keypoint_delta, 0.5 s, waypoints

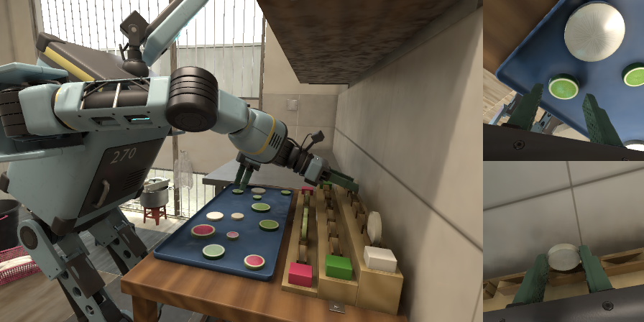R 297 188 642, 91 34 -25, -27 1 -96, 40. L 3 274 881, -33 94 -10, 33 1 -94, 51. Base. Camera 310, 1 21 98, 100 -3 0

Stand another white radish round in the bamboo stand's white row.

R500521500499500495501500504 L499517500
